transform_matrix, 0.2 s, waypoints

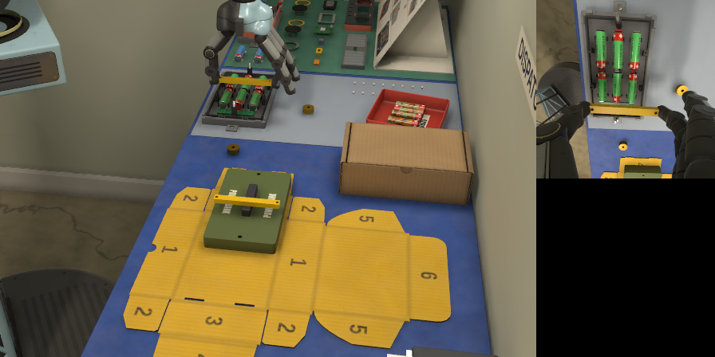R 554 -47 909, 0 -1 -100, 84 -55 1, 109, tips 0 -69 176, 30 100 175, 0 62 178, -30 98 175. Base. Camera 18 -1348 1610, 34 75 -57, 91 -41 0
matrix: 0.550 0.835 0.003 0.554 0.835 -0.550 -0.005 -0.047 -0.003 0.005 -1.000 0.909; gripper: 0.109; thumb: 0.000 -0.069 0.176; index: 0.030 0.100 0.175; middle: 0.000 0.062 0.178; ring: -0.030 0.098 0.175
base: 0.000 0.000 0.000

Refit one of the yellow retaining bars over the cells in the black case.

matrix: 0.546 0.838 0.006 0.577 0.838 -0.546 -0.002 0.011 0.001 0.006 -1.000 0.909; gripper: 0.095; thumb: 0.000 -0.054 0.177; middle: 0.000 0.040 0.178; ring: -0.030 0.098 0.176
base: 0.001 0.000 0.000
